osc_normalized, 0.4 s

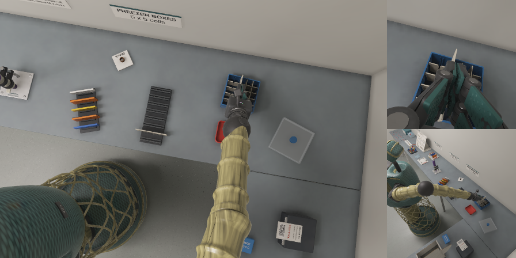R 930 -4 917, 55 48 -68, 65 -76 0, 1. Camera 625 -120 1907, 8 10 -99, 82 -57 1

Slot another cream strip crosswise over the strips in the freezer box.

[0.023, 0.018, -0.012, 0.000, 0.000, 0.001, 1.00]
